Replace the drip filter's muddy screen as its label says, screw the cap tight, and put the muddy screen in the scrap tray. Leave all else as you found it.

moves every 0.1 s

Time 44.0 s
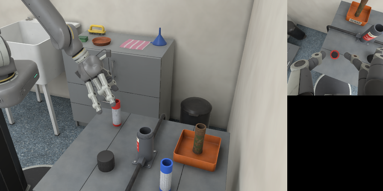C532 R471633474557582498497500400057t500459676i530622659m500539678r470624657e373497472

R501504500500500501500
R501509500500500503500
R502516501500500505500
R501521501500500505500e525506491
R500522501499500504500e526507487
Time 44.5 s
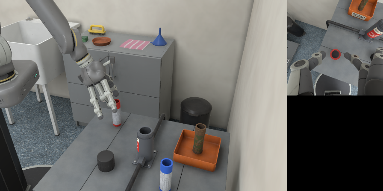C532 R472641474552586498497500400057t500459676i530622659m500539678r470624657e381498469

R500519499499500503500e521507488
R500512500e513505493
R500505501
hold
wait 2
Rt500508500i500502498m500492500
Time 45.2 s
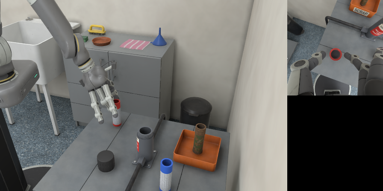C532 R472646474550587498497499400057t500459676i530622659m500539678r470624657e388501466

Rt500512500m500488500
Rt500512500m500488500
Rt500512500m500488500
Rt500502499m500496499r500500501
Rt500507498i500501499m500488496r500497503
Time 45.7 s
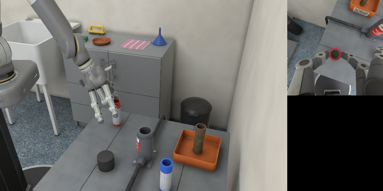C532 R472646474550587498497499400033t500471676i530621660m500527679r470625657e388501466

Rt500514495i500497502m500477491r500493506
Rt500519494i500493505m500472489r500493506
R500497499i500493506r500492506
R500493499t500519493i500495503m500472489r500492506
R500492499i500498501r500492506
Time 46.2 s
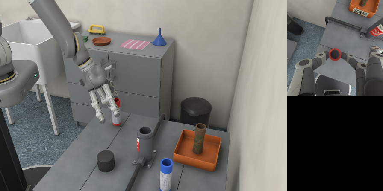C532 R472644474550587498497499400030t500472675i530611668m500525677r470615665e386500467

R500494499i500497502r500492505
R501496499i500493504r500492505
R501497499r500492505
R501497499500501500500r500492505
R501496499i500495502r500492504
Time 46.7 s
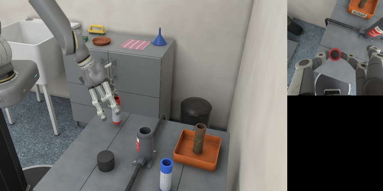C532 R472642474550587498496500400030t500472675i530603673m500525677r470603673e384499470

R501496499
R500497498i500495502
R500498498i500495502r500497501
R500497498
R501496499500501500500
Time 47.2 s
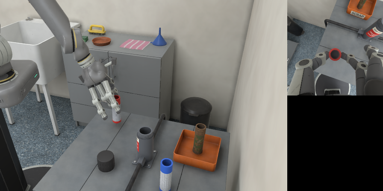C532 R472640473550587498496500400030t500472675i530596676m500525677r470596676e382499472

R501496500
R501497500
R501498499e500499510
R501498498e500499512
R501497499e499500512
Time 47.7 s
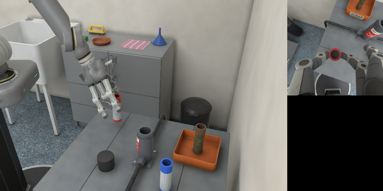C532 R473638472550587497495500400030t500472675i530595676m500525677r470595676e381498477

R500497499500501500500e498500511
R500496498e497499510
R501495499e496499508
R501496499e497500506
R501497499e498500505
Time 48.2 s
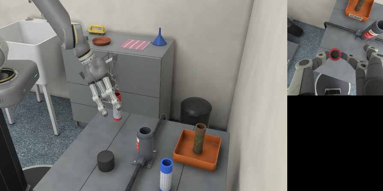C532 R473636472550587497494500400030t500472675i530595676m500525677r470595676e379498481

R501497499500501500500e498500504
R501497498e498500503
R500497498e498500503
R501495498
R504490494500502500500
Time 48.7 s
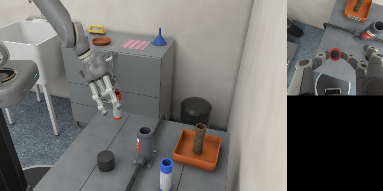C532 R474634471550587497494500400030t500472675i530595676m500525677r470595676e378497483

R507486489500503500500
R508484488500503500500e494499499
R508484488500503500500e494499495
R509484487499503500500
R514479479499504500500
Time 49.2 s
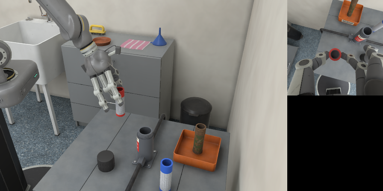C532 R478626464549587494488500401030t500472675i530595676m500525677r470595676e374497483

R522471467500506500500
R526469458500508500500
R528472455500508500500
R530479455500507500500
R530486454499507500500
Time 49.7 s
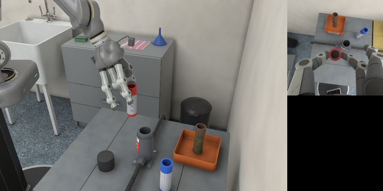C532 R492611442548587488475500403030t500472675i530595676m500525677r470595676e383499486

R528494457499507500500
R524500464500506499500
R516503475500504499500
R507503487
R502501496499501499500
